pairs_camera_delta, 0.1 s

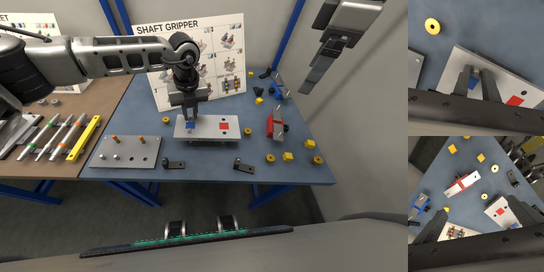R 235 -136 303, 0 58 81, -56 68 -48, 110. L -47 -70 486, 0 58 82, 97 -20 14, 22. Base. Head -6 54. Camera 428, 0 -58 -81

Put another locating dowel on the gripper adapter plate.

L: position x=+0 y=-6 z=-8 | base forward=+0 left=+0 turn_left=+0.0 | head pan=+0.0 tilt=-0.2
